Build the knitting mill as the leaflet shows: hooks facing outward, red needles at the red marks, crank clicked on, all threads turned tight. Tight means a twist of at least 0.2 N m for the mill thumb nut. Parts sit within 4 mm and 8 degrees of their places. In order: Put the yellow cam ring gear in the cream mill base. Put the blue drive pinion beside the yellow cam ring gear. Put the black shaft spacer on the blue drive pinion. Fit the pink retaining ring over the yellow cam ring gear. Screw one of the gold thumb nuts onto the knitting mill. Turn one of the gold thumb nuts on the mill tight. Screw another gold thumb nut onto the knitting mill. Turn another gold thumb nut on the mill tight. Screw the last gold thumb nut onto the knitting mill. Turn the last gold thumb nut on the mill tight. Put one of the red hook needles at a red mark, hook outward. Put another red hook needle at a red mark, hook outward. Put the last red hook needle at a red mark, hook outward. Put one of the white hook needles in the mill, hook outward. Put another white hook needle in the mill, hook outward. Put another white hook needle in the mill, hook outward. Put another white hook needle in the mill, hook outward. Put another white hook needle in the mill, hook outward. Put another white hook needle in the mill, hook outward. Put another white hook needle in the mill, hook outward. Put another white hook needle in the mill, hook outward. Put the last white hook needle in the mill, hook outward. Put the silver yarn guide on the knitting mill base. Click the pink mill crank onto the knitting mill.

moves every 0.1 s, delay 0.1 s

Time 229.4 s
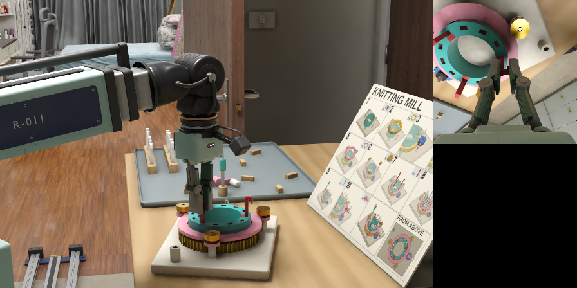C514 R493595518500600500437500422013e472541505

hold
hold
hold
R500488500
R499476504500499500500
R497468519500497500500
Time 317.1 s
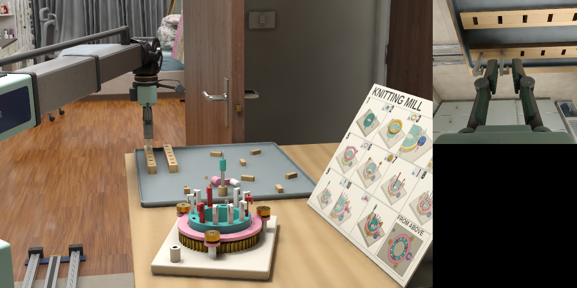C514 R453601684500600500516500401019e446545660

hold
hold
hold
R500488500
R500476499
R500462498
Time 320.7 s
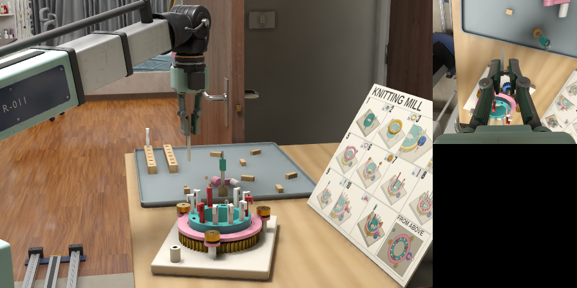C514 R486577590499600500590501544011e472525571

R515498459500476500500
R515497459500477500500
R515497458500477500500
R514497458500476500500
R514498458500476500500
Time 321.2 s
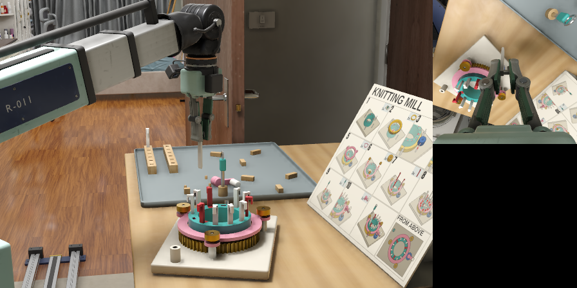C514 R493576572498600501568501573011e477524555

R514498459500476500500
R515498459500476500500
R515498459500476500500
R514499460500476500500
R512502464500477500500
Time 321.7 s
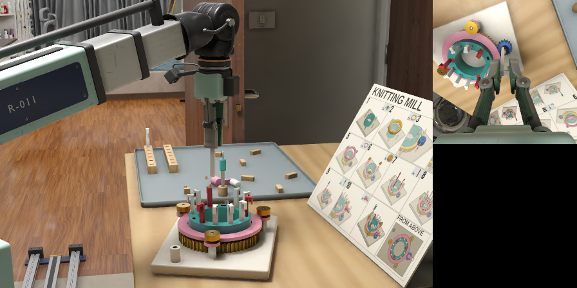C514 R499575554498600500538500593011e482524539

R511506469500479500500
R508515477500486500500
R506522483
R503519491
hold
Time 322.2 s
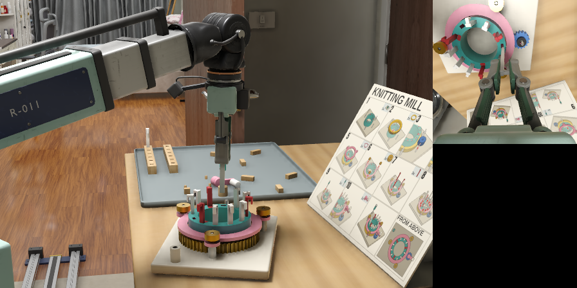C514 R503580542497600500516500599011e485527528

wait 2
R500500500
hold
R500501500500499499500
R500503500
R500505501
R500506501
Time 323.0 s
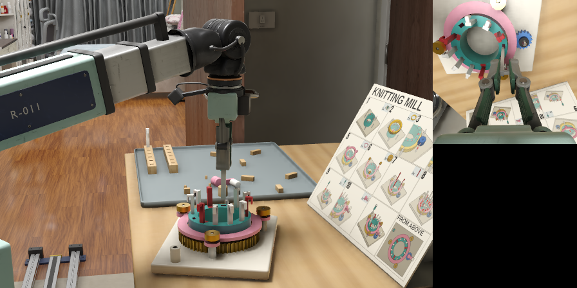C514 R503582542498600500515500599011e485530527

R500506501499500499500
R499506501
R499506501
R499506501
R500506500
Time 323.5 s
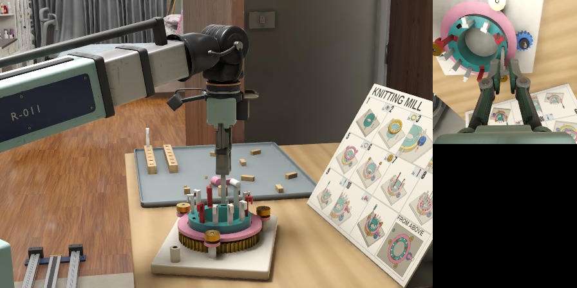C514 R503585542499600499515501599011e484532527

R500507500
R500507500
R500507500
R500507500
R500507500
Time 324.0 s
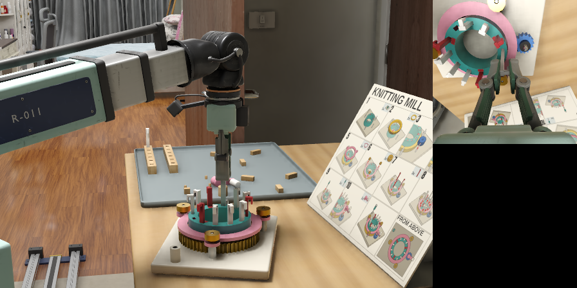C514 R503588542499600499515501599011e484534527

R500506500
R500506500
R500507500
R500507500
R500507500
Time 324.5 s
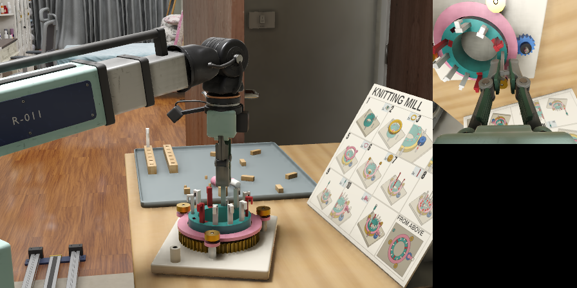C514 R503591542499600499515501599011e484537527

R500507500
R500507500
R500507500
R500506500
R500506500
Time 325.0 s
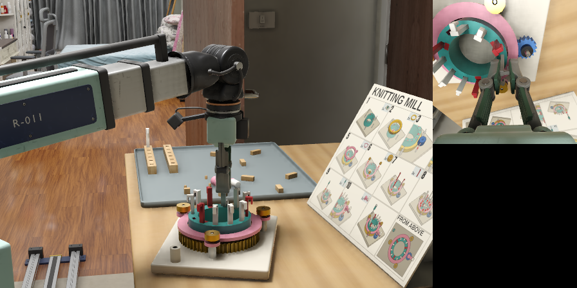C514 R503594542499600499515501599011e484539527

R500505500500500500510
R500504500500500500509
hold
hold
hold
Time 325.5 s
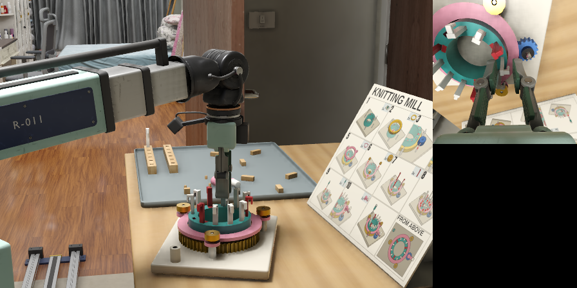C514 R503596542499600499515501599021e484541527

hold
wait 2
R500488500
R499477502
R495469515
R489470531500499500500
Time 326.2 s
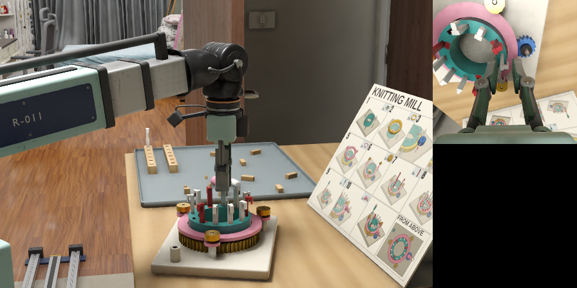C514 R503591543499600499515501599021e484538527

R484480547500497500500
R481490556500496500500
R480498561500496500500
R479500562500496500500
R478501563501497500500
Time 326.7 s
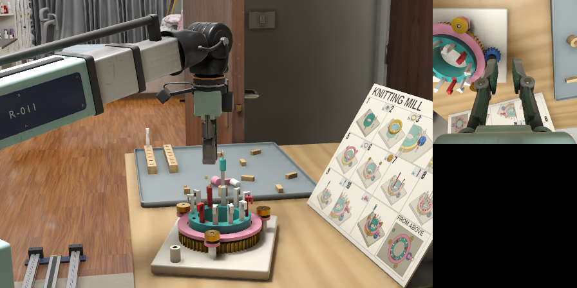C514 R496585564500600499511501599021e480532544

R478501562501497500500
R479502562501496500500
R479502562
R479501563500496501500
R478501563500496501500
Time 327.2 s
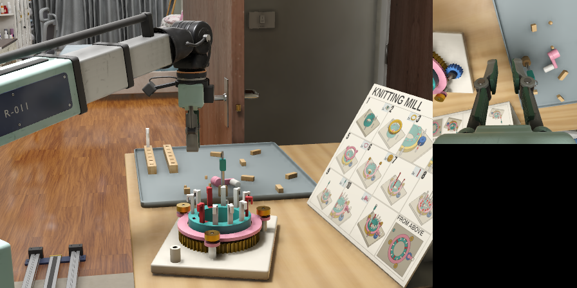C514 R486585591500600499506501600021e473532569

R478501563501496500500
R478501562501496500500
R479501562501497500500
R479502562501497500500
R479502563501496500500
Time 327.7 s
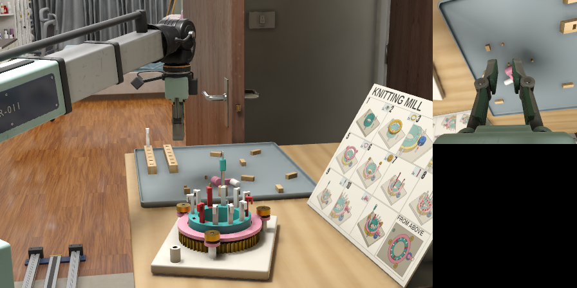C514 R477586619500600499500501600021e466532594

R478502563500496500500
R479501563500496500500
R479501562500496500500
R479501562501496500500
R479501562501497501500
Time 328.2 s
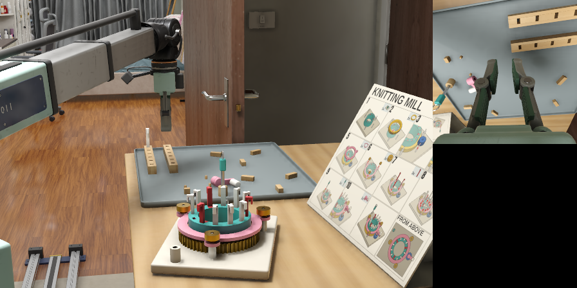C514 R468586646500600499494501600021e459532621

R478501562501497501500
R478501563501496500500
R478501563501496500500
R479502562500496500500
R480505561500497500500
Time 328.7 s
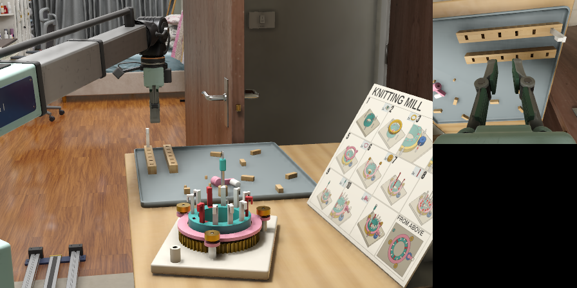C514 R458587673500600500488500599021e451532647

R481510557500497500500
R485517543501497500500
R491522526
R495517511
R498509504
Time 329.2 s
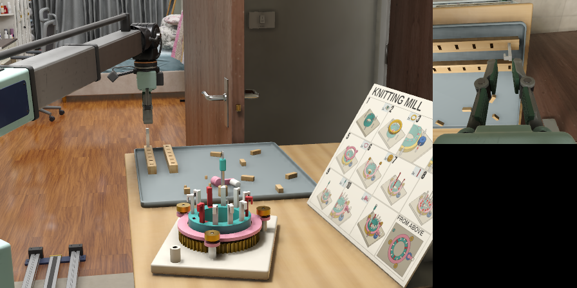C514 R451593692500600500484500599021e445537668

hold
hold
hold
R500507500
R500513501
R500517501
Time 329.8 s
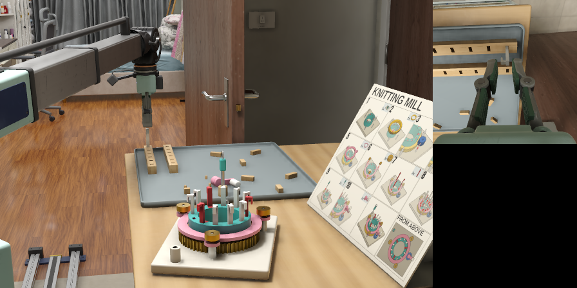C514 R451595693500600501484499599021e445539668

R500515501
R500510500
R500507500
hold
hold
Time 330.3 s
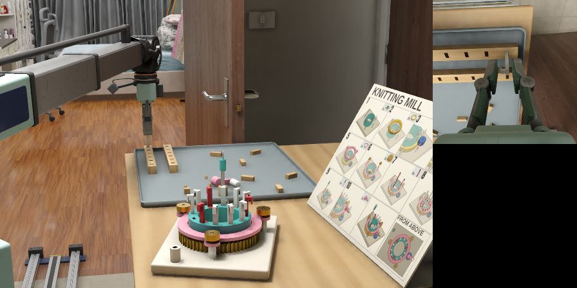C514 R451601693500600501484499599021e445544669

R500500500500500500479
hold
hold
hold
hold
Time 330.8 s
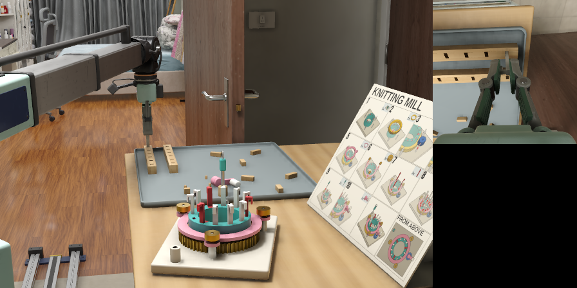C514 R451601693500600501484499599012e445545669

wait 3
R500489500
R500477500
R500464499
R501458496500501500500
R504459481500505500500
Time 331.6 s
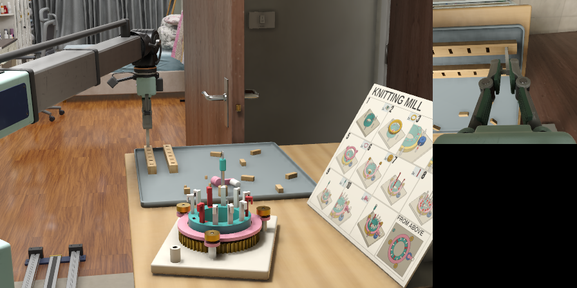C514 R451594693500600501484499599011e445539669

R508465463500509500500
R511476447500512500500
R513487439500514500500
R514493436499515500500
R515496435499515500500
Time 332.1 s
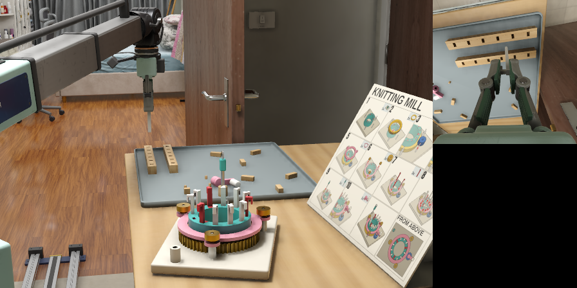C514 R454581677500600501497499600011e448527653

R514496434499515500500
R514496434500515500500
R514496434500515500500
R514496435500515500500
R514496435499515500500
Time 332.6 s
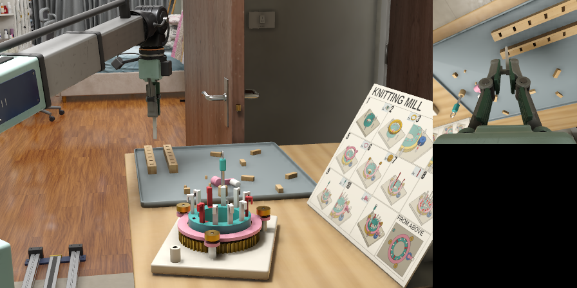C514 R461579649500600501520499598011e452526625

R514496435499515500500
R514496434499515500500
R514496435500515500500
R514495435500515500500
R514495435500515500500
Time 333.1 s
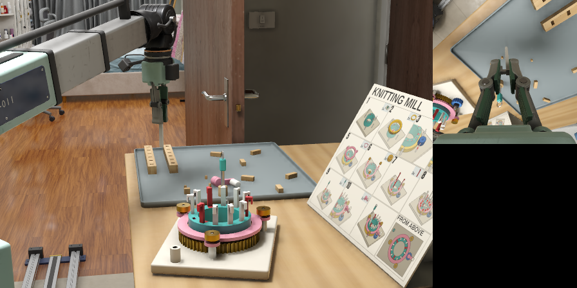C514 R467577620500600501542500591011e457524598

R514496434499515500500
R514497434499515500500
R514496434499515500500
R514496435500515500500
R515495435500515500500
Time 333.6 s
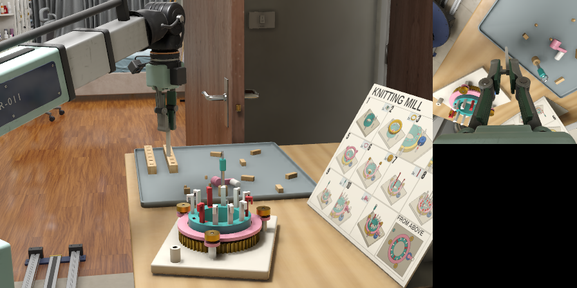C514 R473575592500600501561500579011e461523570

R514496435499515500500
R514496434499515500500
R514496435499515499500
R514496435500515499500
R514496435500515500500
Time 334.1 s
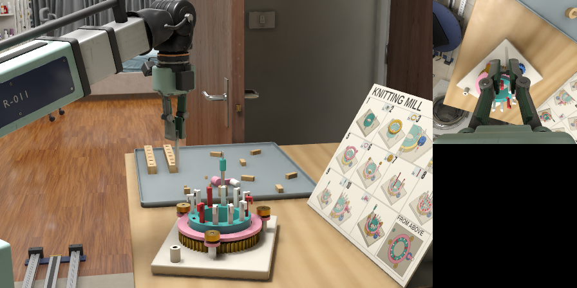C514 R480573563500600501578500563011e465522544

R514497434499515500500
R514499435499515500500
R513507438499515500500
R512516444499514500500
R509525460
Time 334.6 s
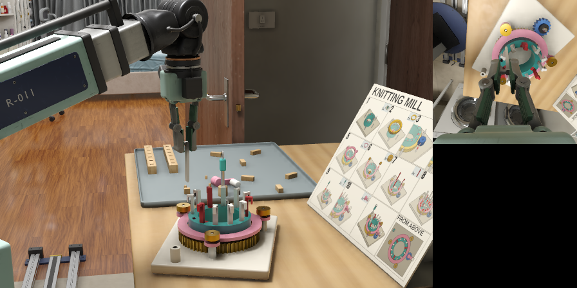C514 R486573535500600501590500544011e468523519

R505528477
R502521491500501499500
hold
R500503500
hold
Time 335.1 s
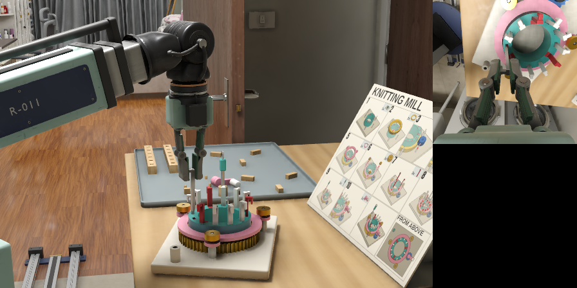C514 R488582524500600500593499536011e468530510

hold
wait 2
R500502500
R501505499
R501507499
R501507499
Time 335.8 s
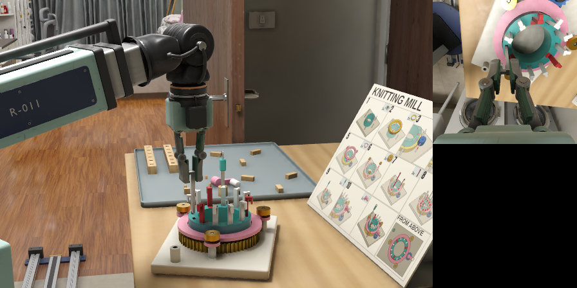C514 R489583524500600501593499536011e468531510

R500507500
R500507500
R500507500
R500507500
R500507500
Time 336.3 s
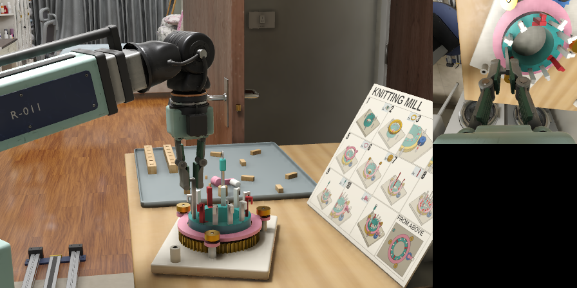C514 R489586524501600501593499536011e468534509

R500507500
R500506500
R500506500
R500506500
R500507500
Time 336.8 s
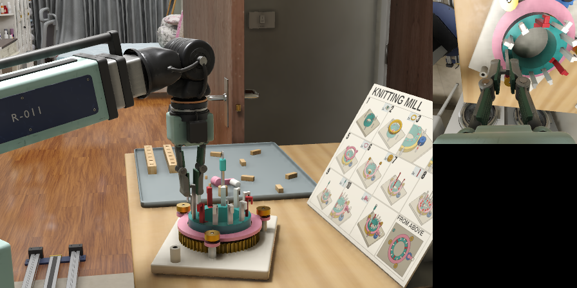C514 R489589524501600501593499536011e468536509

R500507500
R500507500
R500507500
R500507500
R500507500
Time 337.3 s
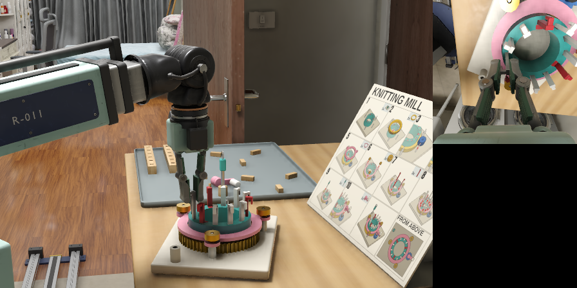C514 R489592524500600501593499536011e468538509

R500506500
R500506500
R500507500500500500510
R500505500500500500509
hold
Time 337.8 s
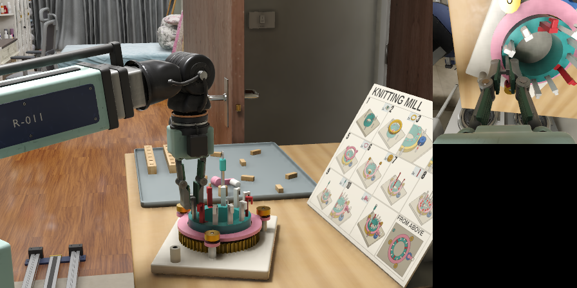C514 R489595524500600501593499536013e468541509

hold
hold
hold
R500489500
R501478503500501500505
R503469515
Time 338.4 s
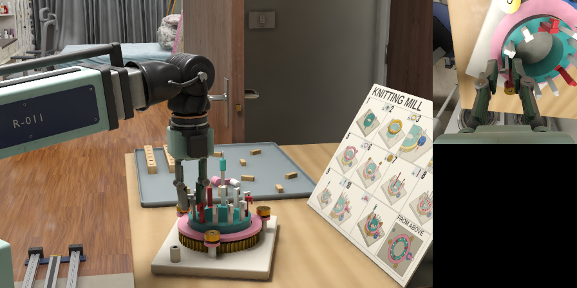C514 R489595524501600501593499536021e468541509

R506468531500503500500
R509476547500504500500
R511486558500505500500
R512494563500505501500
R513497565500505501500
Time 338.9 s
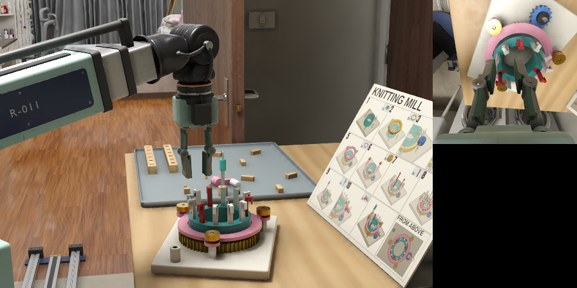C514 R491583538501600500595499532026e472531522

R513497565500505500500
R512497564500505500500
R512497564500505500500
R512497564501505500500
R512497565501506500500
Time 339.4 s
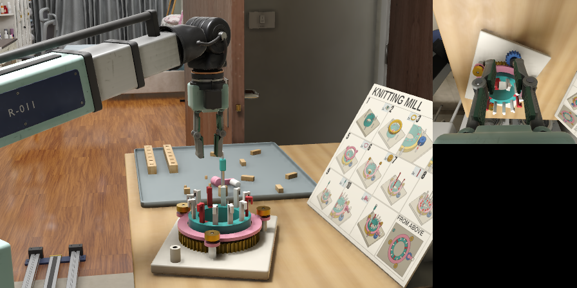C514 R497582566500600500597500525026e480529548

R512498564501506500500
R512501563500506500500
R512505559500505500500
R509514545
R505520528
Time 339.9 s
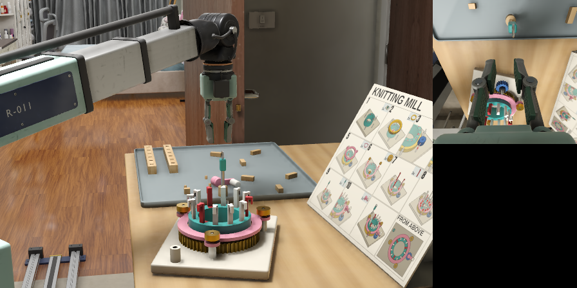C514 R502582594500600500599500516026e486529574

R502517513
hold
hold
hold
hold
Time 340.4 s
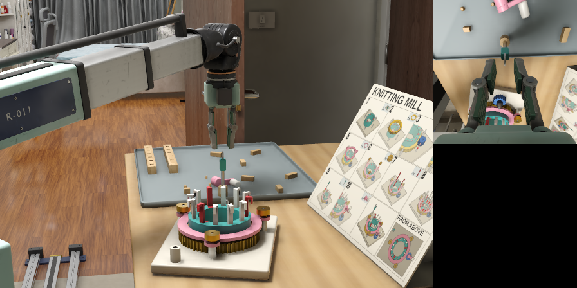C514 R503587601500600500599500515026e488533581

R501507500
R501515500
R501523500500500499500
R500525500
R500523500
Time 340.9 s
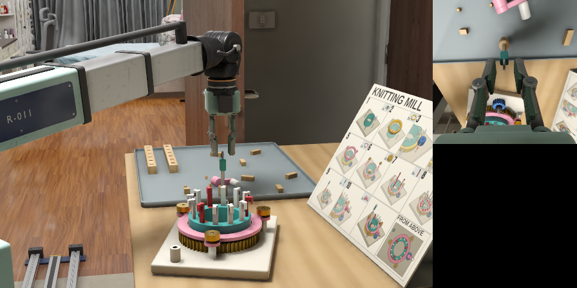C514 R504593601501600500599499515026e488537581

R500518500
R500512500
R500508500
hold
hold
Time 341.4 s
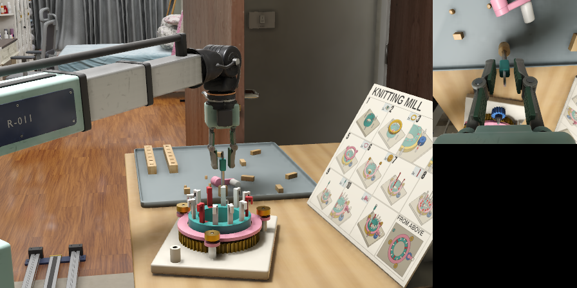C514 R503599601501600500599499515026e488543581

hold
R500500500500500500474
hold
hold
hold
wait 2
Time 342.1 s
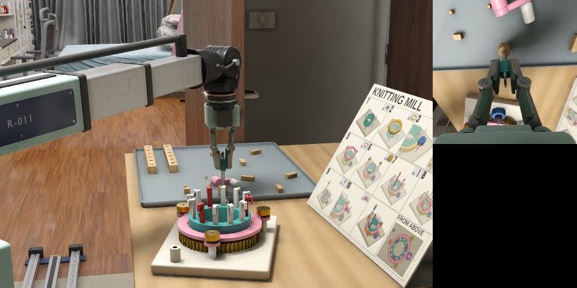C514 R503599601501600500599499515013e488544581

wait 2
R500488500
R500476500
R499462499
R499458497500501500500
R496463492500506500500
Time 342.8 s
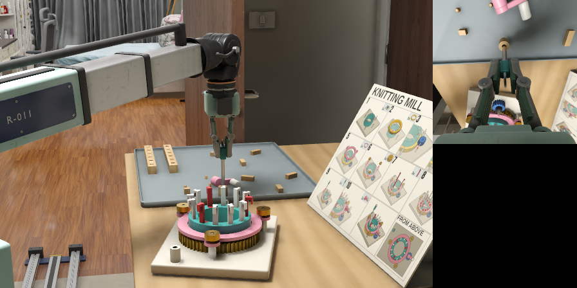C514 R503591601501600500599499515013e488538581

R495474488500512500500
R494486486500518500500
R495492488500521500500
R495495489500523500500
R495497489500524501500
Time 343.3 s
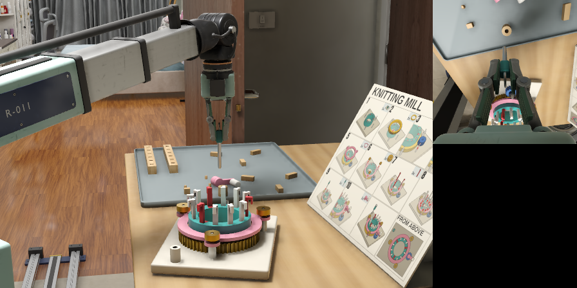C514 R501581596501600500600499494013e486528577

R495498488500524501500
R494498488500524500500
R494498487500524500500
R493498487500524500500
R493499486501524500500
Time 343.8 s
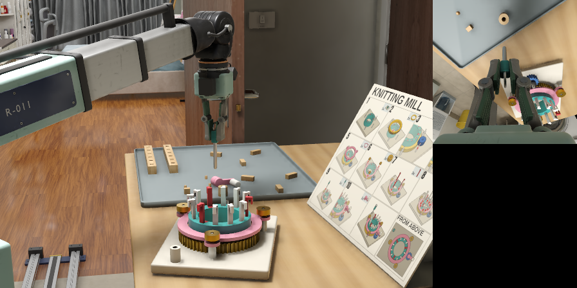C514 R499580591501600500591499458013e483527572

R493499486501523500500
R493499486500523500500
R494499486500524500500
R494499486500524500500
R493499485500524500500
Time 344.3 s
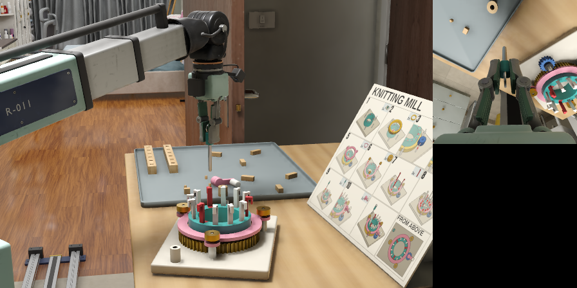C514 R496580585501600500570499429013e480527566

R493498485500524500500
R493499485500524500500
R494499485500524500500
R494499485500523500500
R494499486500523500500
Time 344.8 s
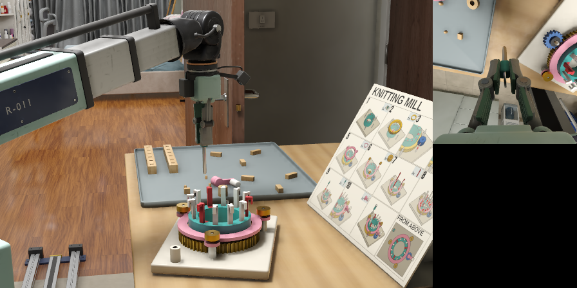C514 R493580578501600500540499408013e477527560

R493499486500524500500
R493499486500524500500
R493499485500524500500
R493499485500524501500
R493499485500524501500
